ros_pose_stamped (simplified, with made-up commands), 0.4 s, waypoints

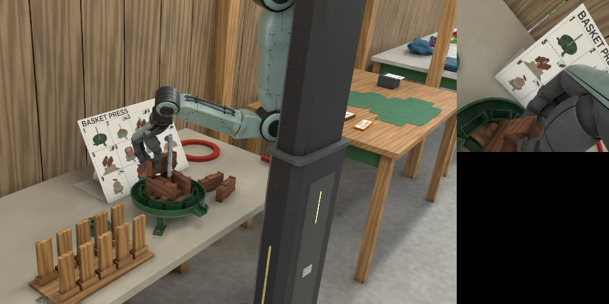R 317 225 189, -10 -26 -96, 98 11 -14, 21, tips 20 35 148, 30 75 150, 8 74 150, -13 52 67. Base. Camera -870 1188 930, 61 -68 -41, -72 -69 8
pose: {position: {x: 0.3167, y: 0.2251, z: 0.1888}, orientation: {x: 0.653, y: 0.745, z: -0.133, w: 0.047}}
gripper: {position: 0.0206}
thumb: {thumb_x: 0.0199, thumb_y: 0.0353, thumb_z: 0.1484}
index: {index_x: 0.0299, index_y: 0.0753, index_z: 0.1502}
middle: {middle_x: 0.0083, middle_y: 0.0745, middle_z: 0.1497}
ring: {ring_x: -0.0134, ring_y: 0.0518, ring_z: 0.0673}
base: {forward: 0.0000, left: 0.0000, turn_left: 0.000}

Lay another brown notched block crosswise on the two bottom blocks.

pose: {position: {x: 0.3169, y: 0.2257, z: 0.1762}, orientation: {x: 0.654, y: 0.743, z: -0.136, w: 0.053}}
gripper: {position: 0.0055}
thumb: {thumb_x: 0.0227, thumb_y: 0.0622, thumb_z: 0.1388}
index: {index_x: 0.0279, index_y: 0.0593, index_z: 0.1449}
middle: {middle_x: 0.0074, middle_y: 0.0608, middle_z: 0.1437}
ring: {ring_x: -0.0134, ring_y: 0.0519, ring_z: 0.0674}
